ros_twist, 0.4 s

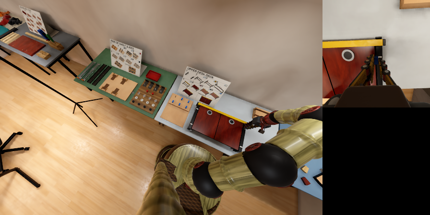R 556 -352 128, 0 0 -100, 0 -100 0, 13. Base. Camera 33 212 1054, 36 18 -92, 44 -90 0

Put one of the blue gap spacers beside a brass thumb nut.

twist: {linear: {x: -0.001, y: 0.003, z: 0.000}, angular: {x: 0.00, y: 0.00, z: 0.00}}
gripper: {position: 0.000}
cmd_vel: {linear: {x: 0.000, y: 0.000}, angular: {z: 0.000}}
